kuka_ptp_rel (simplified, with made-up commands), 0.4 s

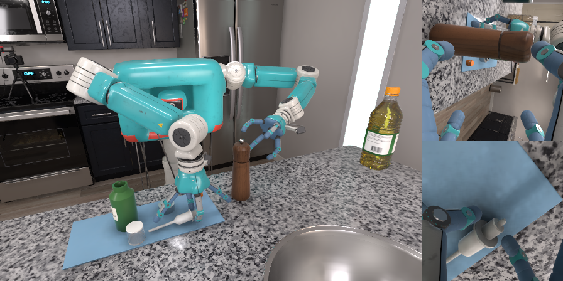R joints 100 16 -106 56 117 -67 48, 539 -29 27, 0 0 -100, 100 8 0, 33, tips 0 -24 123, 94 0 110, 0 22 122, -94 0 111. L joints 33 85 -49 127 -39 11 -21, 421 202 135, 45 -84 -30, 73 15 67, 97, tips 0 56 123, 55 0 123, 0 -55 123, -55 0 123. Torso joints 485. Base. Camera 1014 -120 410, -89 26 -37, 29 96 -3

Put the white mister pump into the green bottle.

R: PTP_REL {A1 -0.01, A2 -0.03, A3 0.00, A4 -0.08, A5 0.01, A6 -0.02, A7 -0.04}
R: GRIP(26.5)
R: SET_thumb({thumb_x 0.0, thumb_y 4.1, thumb_z 0.0})
R: SET_index({index_x 2.6, index_y 0.0, index_z -2.6})
R: SET_middle({middle_x 0.0, middle_y -2.2, middle_z 1.2})
R: SET_ring({ring_x -0.9, ring_y 0.0, ring_z -1.7})
L: GRIP(97.3)
